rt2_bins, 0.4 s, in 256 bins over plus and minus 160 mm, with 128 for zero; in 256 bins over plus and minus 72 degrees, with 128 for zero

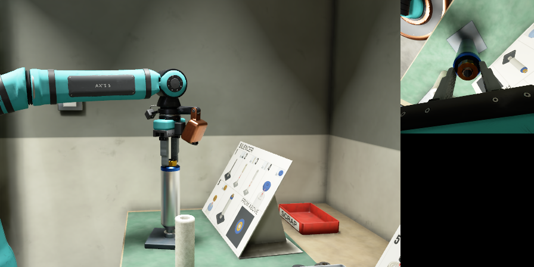R 482 111 1069, 0 0 -100, 57 82 0, 45. Camera 396 -983 1268, 16 98 -11, 99 -16 1

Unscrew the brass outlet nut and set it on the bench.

0 128 127 128 128 128 45 150
